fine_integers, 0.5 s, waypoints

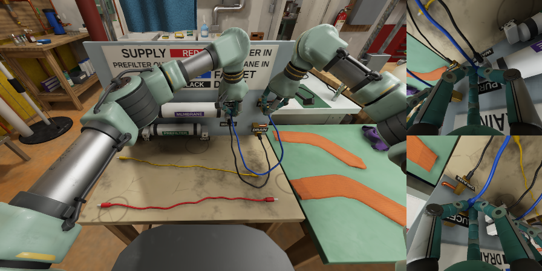R 612 -241 211, 21 20 -96, -20 97 16, 5, tips 0 -21 144, 8 3 148, -3 -1 145. L 606 -116 209, 25 -16 -96, 10 98 -14, 2, tips 0 15 142, 8 -1 146, -2 -3 146. Base. Head 0 41. Camera 110 -3 527, 75 0 -66, 0 -100 0
61172,-24142,21121,-2609,28884,2694,520,0,-2070,14398,791,257,14806,-268,-74,14477,60617,-11569,20874,1243,28710,-2206,161,0,1539,14187,752,-127,14627,-171,-293,14615,0,0,0,-13,7198

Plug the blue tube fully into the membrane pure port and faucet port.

60681,-24033,20614,-2659,28952,2785,0,0,-1970,14440,-353,-206,14166,309,-212,14183,60313,-11531,20657,1247,28775,-2214,1106,0,1152,14146,-1037,546,13596,1211,727,13563,-55,2,-8,-2,7197
